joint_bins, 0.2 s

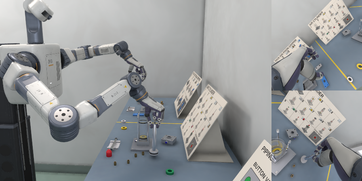R joints 54 31 -52 100 37 -82 40, 617 -124 151, 0 -1 -100, 99 17 0, 2, tips 15 34 124, 17 59 126, 6 44 69, -10 40 61, -21 40 55. L joints 119 84 -111 118 81 -63 27, 498 369 274, 0 0 -100, -99 17 0, 56, tips 15 -11 124, 24 -82 125, 6 -82 125, -10 -41 66, -21 -39 60. Torso joints 710. Base. Camera 629 -1146 517, -9 98 -20, 100 9 -1

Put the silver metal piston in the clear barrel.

133 129 127 129 132 125 129 0 128 128 128 128 128 128 128 128 126 128 128 127 128 128 127 128 128 128 128 128 128 128 148 128 128 128 128 128 128 128 128 128 128 128 128 128 128 128 128 128 128 128
